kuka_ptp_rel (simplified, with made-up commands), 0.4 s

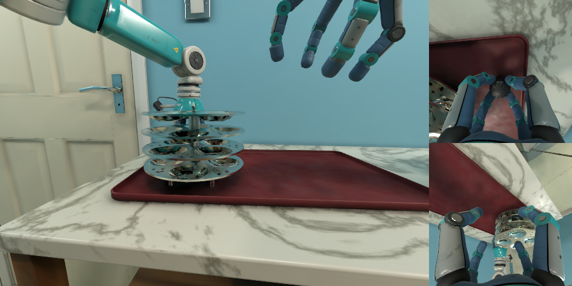R joints 139 43 -107 102 -50 50 150, 431 8 193, 20 31 -93, -24 93 26, 80, tips 0 -46 123, 47 0 123, 0 47 123, -46 0 123. L joints 106 47 -112 61 -57 73 84, 607 283 33, 0 0 -100, 53 85 0, 26, tips 0 19 122, 20 0 123, 0 -20 122, -19 0 123. Torso joints 318. Base. Head 22 11. Camera 165 35 141, 91 36 -20, 37 -93 0

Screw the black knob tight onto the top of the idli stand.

R: PTP_REL {A1 0.09, A2 0.02, A3 0.06, A4 -0.05, A5 0.06, A6 0.11, A7 -0.01}
R: GRIP(79.9)
L: PTP_REL {A1 4.61, A2 0.52, A3 -2.36, A4 -0.33, A5 3.05, A6 2.44, A7 4.36}
L: GRIP(11.5)
